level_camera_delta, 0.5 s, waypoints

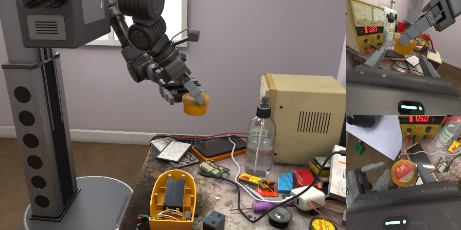R 62 274 823, 60 80 8, 14 0 -99, 71. L 43 307 884, 28 5 -96, -96 0 -28, 90. Camera 412, 0 38 93, 100 0 0

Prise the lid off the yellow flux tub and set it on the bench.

R500500500500500500490 L519503433500500500500
